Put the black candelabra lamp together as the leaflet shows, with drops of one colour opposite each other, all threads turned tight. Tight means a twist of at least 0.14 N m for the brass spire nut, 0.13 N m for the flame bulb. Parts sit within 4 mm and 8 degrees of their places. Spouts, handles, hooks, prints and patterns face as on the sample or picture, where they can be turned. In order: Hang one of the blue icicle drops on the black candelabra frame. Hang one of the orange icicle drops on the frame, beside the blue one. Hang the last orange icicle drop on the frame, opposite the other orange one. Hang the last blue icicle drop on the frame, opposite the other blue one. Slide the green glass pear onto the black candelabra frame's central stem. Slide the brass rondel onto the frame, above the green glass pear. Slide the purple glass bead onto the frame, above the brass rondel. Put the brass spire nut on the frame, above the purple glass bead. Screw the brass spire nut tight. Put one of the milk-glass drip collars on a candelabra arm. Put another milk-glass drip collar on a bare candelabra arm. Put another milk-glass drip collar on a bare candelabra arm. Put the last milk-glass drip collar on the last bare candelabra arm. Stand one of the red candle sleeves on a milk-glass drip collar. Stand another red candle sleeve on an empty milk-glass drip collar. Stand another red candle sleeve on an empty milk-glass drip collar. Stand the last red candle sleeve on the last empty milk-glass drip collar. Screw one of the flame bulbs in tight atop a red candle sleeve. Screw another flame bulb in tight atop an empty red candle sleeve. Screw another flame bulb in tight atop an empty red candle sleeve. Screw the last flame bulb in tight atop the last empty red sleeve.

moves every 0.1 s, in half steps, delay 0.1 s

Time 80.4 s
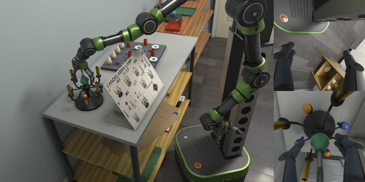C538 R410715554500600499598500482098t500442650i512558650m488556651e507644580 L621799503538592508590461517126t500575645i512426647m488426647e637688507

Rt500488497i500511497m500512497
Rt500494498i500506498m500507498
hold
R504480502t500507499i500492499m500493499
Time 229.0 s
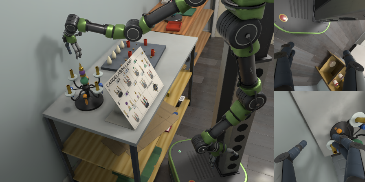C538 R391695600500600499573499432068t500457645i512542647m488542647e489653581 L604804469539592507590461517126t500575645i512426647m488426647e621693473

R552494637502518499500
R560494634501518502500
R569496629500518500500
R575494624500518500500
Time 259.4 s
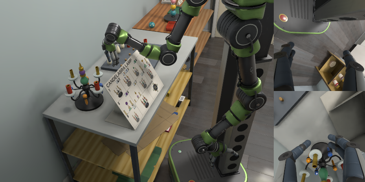C538 R452706588502600499559498419046t500468645i512531647m488531646e536692575 L604804469539592507590461517126t500575645i512426647m488426647e621693473

R551510630502532499500
R553510629500532500500
R554510630501532502500
R554510630503532500500
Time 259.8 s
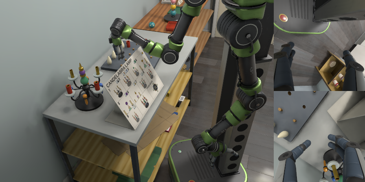C538 R460708610502600499543498410046t500468645i512531647m488531646e540693580 L604804469539592507590461517126t500575645i512426647m488426647e621693473

R553510629503532500500
R553510629503532500500
R553510629501532502500
R553510629503532500500
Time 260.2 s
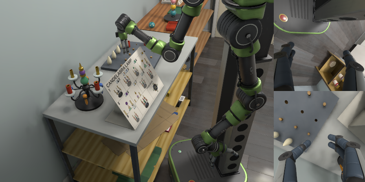C538 R468710632501600499526499403046t500468645i512531647m488531646e543694586 L604804469539592507590461517126t500575645i512426647m488426647e621693473

R553510629502532499500
R553508629502532499500
R553508629501532502500
R553510629501532502500
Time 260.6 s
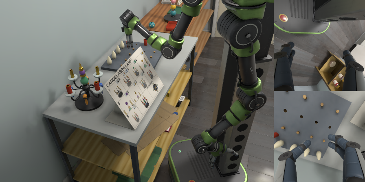C538 R477712653501600499507499400046t500468645i512531647m488531646e542692593 L604804469539592507590461517126t500575645i512426647m488426647e621693473

R553510629503532500500
R553508629503534500500
R553508629503534500500
R553508629503532500500
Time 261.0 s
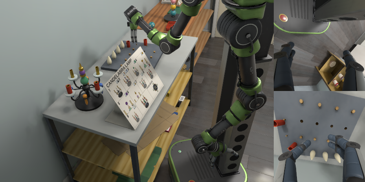C538 R485714675501600499489499401046t500468645i512531647m488531646e541689603 L604804469539592507590461517126t500575645i512426647m488426647e621693473

R553508629502532499500
R553508629503532500500
R553510629503532500500
R552524622501532502500
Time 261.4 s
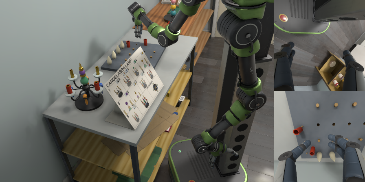C538 R494715697501600499470499405046t500468645i512531647m488531646e539683615 L604804469539592507590461517126t500575645i512426647m488426647e621693473

R547548608501528502500
R537568583501522502500
R521578550
R510566523
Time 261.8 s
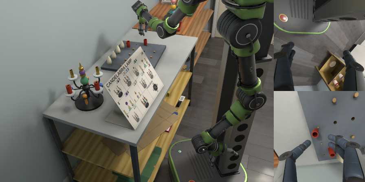C538 R501722716500600499455499411046t500468645i512531647m488531646e538676627 L604804469539592507590461517126t500575645i512426647m488426647e621693473

hold
R502516499
R500504497502500499500
hold
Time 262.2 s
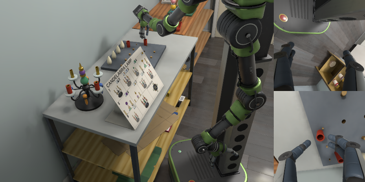C538 R502731719500600500452500412046t500468645i512531647m488531646e538674629 L604804469539592507590461517126t500575645i512426647m488426647e621693473

R502498499
R502500499t500504500i500495500m500496500
R502518496t500505500m500495500
R502538496i500495500
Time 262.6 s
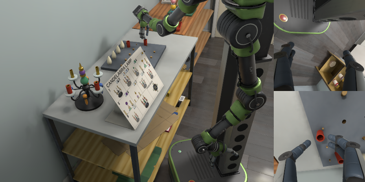C538 R502731719500600500452500412044t500469645i512530647m488530646e538674629 L604804469539592507590461517126t500575645i512426647m488426647e621693473

R501554494t500505500i500495500m500495500
R500554497t500505500i500495500m500495500
R500544497i500495500m500495500
R502532499501500502500t500504500i500495500m500495500
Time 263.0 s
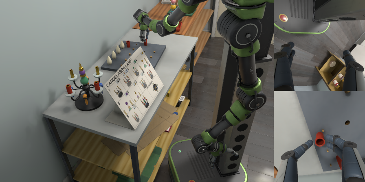C538 R502739719501600500453500412032t500475645i512524647m488524646e537674629 L604804469539592507590461517126t500575645i512426647m488426647e621693473

Rt500504500i500495500m500495500
R502506499t500504500i500495500m500495500
R502500499t500504500i500494500m500495500
Rt500501500i500499500m500499500
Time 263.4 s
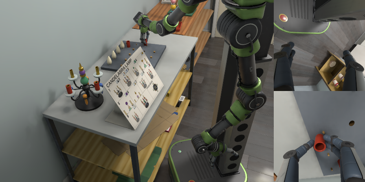C538 R502743719500600500452500412023t500479645i512519647m488519646e537674630 L604804469539592507590461517126t500575645i512426647m488426647e621693473

Rt500504499i500497499m500498499
Rt500508497i500495497m500495498
Rt500510496i500492497m500493497
hold
Rm500493498
hold
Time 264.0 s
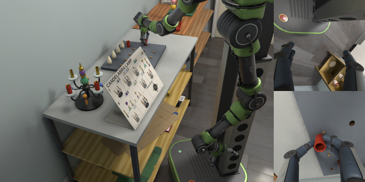C538 R502743719500600500452500412019t500481645i512517646m488518646e537674630 L604804469539592507590461517126t500575645i512426647m488426647e621693473

hold
hold
R502498496
hold
hold
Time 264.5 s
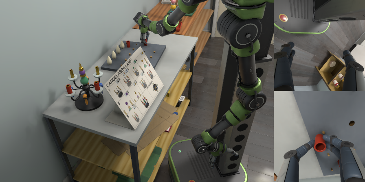C538 R502743719500600500452500412019t500481645i512517646m488518646e537674629 L604804469539592507590461517126t500575645i512426647m488426647e621693473

hold
R492468493500498500500
R479440489500496500500
R445430475500488500500
R411442458498480501500
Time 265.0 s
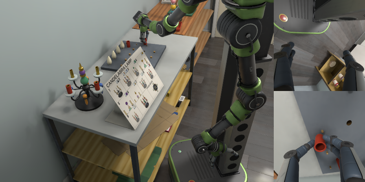C538 R501739718500600500453500412019t500481645i512517646m488518646e537674628 L604804469539592507590461517126t500575645i512426647m488426647e621693473

R385456445498472501500
R376462440500470500500
R374466437500470500500
R376466433500470500500
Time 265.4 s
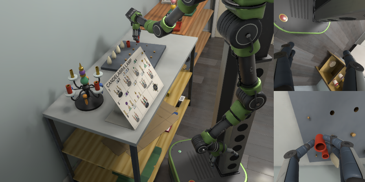C538 R487732712500600500463500407019t500481645i512517646m488518646e531674625 L604804469539592507590461517126t500575645i512426647m488426647e621693473

R380466429498470501500
R384466424498470501500
R386466419498472501500
R388464415498472501500
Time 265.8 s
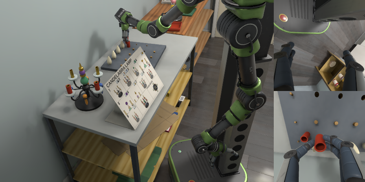C538 R464726699500600500482500402019t500481645i512517646m488518646e522671621 L604804469539592507590461517126t500575645i512426647m488426647e621693473

R391466410498472501500
R396466406500472500500
R398466402500470500500
R402466399500470500500
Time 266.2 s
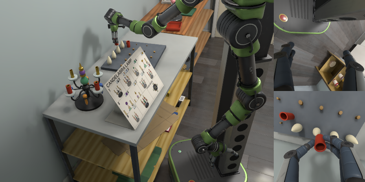C538 R447721687500600499496499400019t500481645i512517646m488518646e514668616 L604804469539592507590461517126t500575645i512426647m488426647e621693473

R406464396498472501500
R409464394498472501500
R412466391498472501500
R415466386498472501500
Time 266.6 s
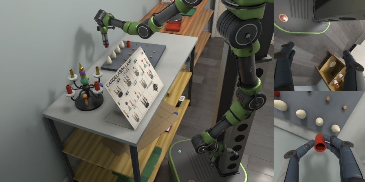C538 R428715668501600499515499401019t500481645i512517646m488518646e507665609 L604804469539592507590461517126t500575645i512426647m488426647e621693473

R418466383498472501500
R423466380500472500500
R429466378500472500500
R434466374498472501500
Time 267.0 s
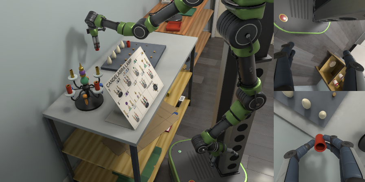C538 R416711652501600499529499404019t500481645i512517646m488518646e500661602 L604804469539592507590461517126t500575645i512426647m488426647e621693473

R438464373498472501500
R443464372498472501500
R447466368500474500500
R452466368498474501500
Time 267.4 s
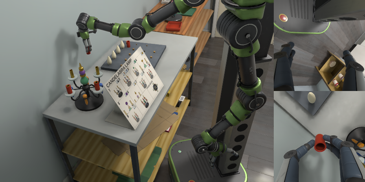C538 R403705628501600499546498411019t500481645i512517646m488518646e494658593 L604804469539592507590461517126t500575645i512426647m488426647e621693473

R455466365498474501500
R459466364498472501500
R464466363500472500500
R470466361500472500500
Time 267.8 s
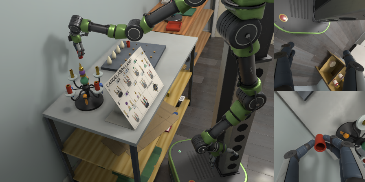C538 R396700609501600498557498418019t500481645i512517646m488518646e490654584 L604804469539592507590461517126t500575645i512426647m488426647e621693473

R472466361500474500500t500508498i500492497m500492497
R475468365498474501500
R482484384498478501500
R488498410498484501500
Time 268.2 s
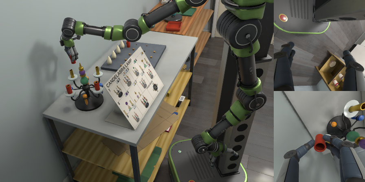C538 R389694583501600499571498430019t500481645i512517646m488518646e487650573 L604804469539592507590461517126t500575645i512426647m488426647e621693473

R495506448500490500500
hold
R501500494
R502498499
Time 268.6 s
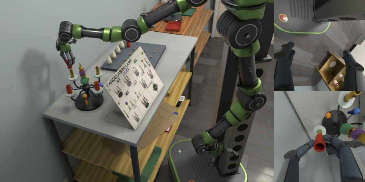C538 R387695572501600499576498435019t500481645i512517646m488517646e486647568 L604804469539592507590461517126t500575645i512426647m488426647e621693473

hold
hold
R503502498
R505508496501500502500
R505512496502500503500
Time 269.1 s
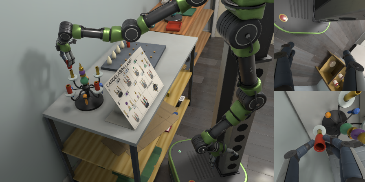C538 R387695572501600499576498435019t500481645i512517646m488517646e486647568 L604804469539592507590461517126t500575645i512426647m488426647e621693473

R506512498
R504512499
R504514499501500502500
R503516500
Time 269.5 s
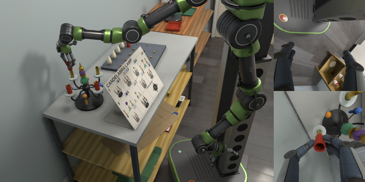C538 R388697571500600500576500435019t500481645i512517646m488517646e487649568 L604804469539592507590461517126t500575645i512426647m488426647e621693473

R503520500
R503528500
R503540500
R503550500
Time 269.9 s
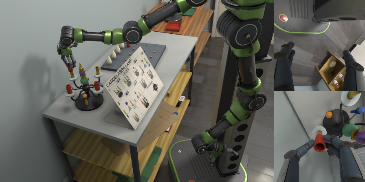C538 R388700571500600500576500435019t500481645i512517646m488517646e488650567 L604804469539592507590461517126t500575645i512426647m488426647e621693473

R503552500
R503542500
R502530499
R502516499
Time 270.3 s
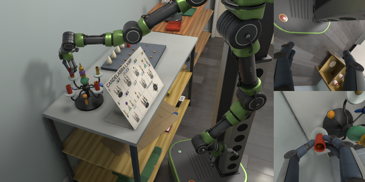C538 R388709571500600500576500435019t500481645i512517646m488517646e488650567 L604804469539592507590461517126t500575645i512426647m488426647e621693473

hold
hold
hold
Rt500507498i500495499m500495499
Rt500502500i500498500m500498500
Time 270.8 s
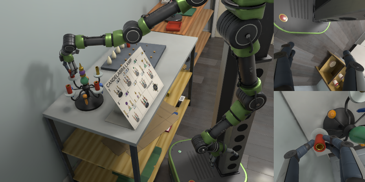C538 R388711571500600500576500435019t500481645i512517646m488517646e487650567 L604804469539592507590461517126t500575645i512426647m488426647e621693473

R504498499t500499500i500501500m500501500
Rt500498500i500502500m500502500
Rt500497500i500503500m500503500
Rt500496500i500504500m500504500
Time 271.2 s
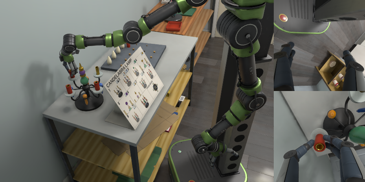C538 R388711571500600500576500435022t500479646i512518647m488518646e488650567 L604804469539592507590461517126t500575645i512426647m488426647e621693473

Rt500493500i500507500m500506500
Rt500495500i500506500m500506500
Ri500505500
hold
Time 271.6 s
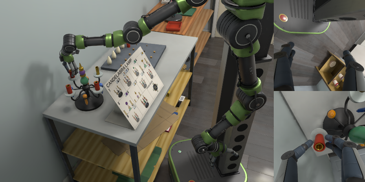C538 R388711571500600500576500435033t500474646i512523647m488523646e488650567 L604804469539592507590461517126t500575645i512426647m488426647e621693473

hold
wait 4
R504498502
hold
hold
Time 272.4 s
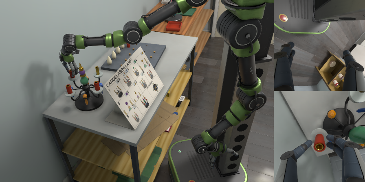C538 R388711571499600500576500435038t500472646i512527647m488527646e488650567 L604804469539592507590461517126t500575645i512426647m488426647e621693473

hold
R503496500
R503488500e496482498 L501490502e499490498
R502476499e496470498 L501478502e499478498
R502468499e496462498 L503470500e497470500
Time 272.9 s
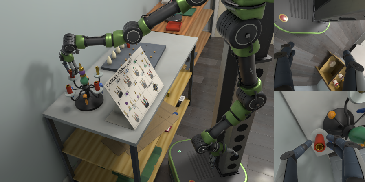C538 R388710571500600500576500435038t500472646i512527647m488527646e488650568 L604803469539592507590461517126t500575645i512426647m488426647e621692473

R503472500e497468500 L502476499e497476500
hold
hold
hold
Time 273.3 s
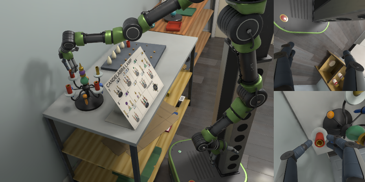C538 R388707571500600500576500435038t500472646i512527647m488527646e488645568 L604799469539592507590461517126t500575645i512426647m488426647e621688473

hold
R504466502
R506432508
R512404531500504500500
R519398559500508500500
